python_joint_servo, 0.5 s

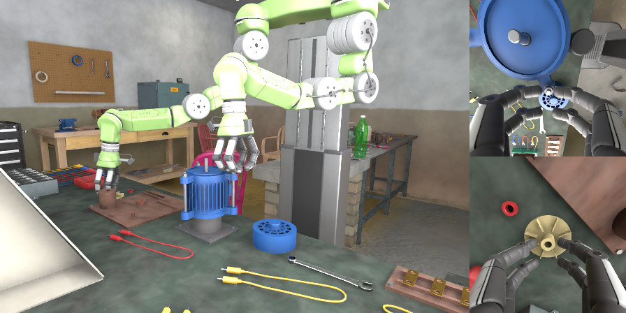R joints 29 24 28 34 150 94 78, 565 -482 25, 9 -10 -99, 72 70 0, 31, tips 19 -24 147, 18 23 147, -18 24 147, -18 -24 147. L joints -18 -15 86 35 47 -137 70, 491 83 173, 0 9 -100, -100 -2 0, 14, tips 18 15 131, 18 -15 131, -18 -15 131, -18 15 131. Torso joints 814. Base. Camera 1076 573 356, -75 -64 -18, -65 76 1
right.servo_j([0.515, 0.427, 0.481, 0.598, 2.610, 1.641, 1.368])
right.gripper.move(0.031)
right.move_thumb(0.019, -0.024, 0.147)
right.move_index(0.018, 0.023, 0.147)
right.move_middle(-0.018, 0.024, 0.147)
right.move_ring(-0.018, -0.024, 0.147)
left.servo_j([-0.320, -0.260, 1.496, 0.609, 0.817, -2.391, 1.219])
left.gripper.move(0.014)
left.move_thumb(0.018, 0.015, 0.131)
left.move_index(0.018, -0.015, 0.131)
left.move_middle(-0.018, -0.015, 0.131)
left.move_ring(-0.018, 0.015, 0.131)
torso.move(0.814)
base.move(0.000, 0.000, 0.000)

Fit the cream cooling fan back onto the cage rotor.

right.servo_j([0.515, 0.429, 0.467, 0.614, 2.608, 1.646, 1.366])
right.gripper.move(0.032)
right.move_thumb(0.019, -0.025, 0.147)
right.move_index(0.018, 0.024, 0.147)
left.servo_j([-0.311, -0.248, 1.518, 0.557, 0.955, -2.472, 2.450])
left.move_index(0.018, -0.016, 0.131)
left.move_ring(-0.018, 0.014, 0.131)
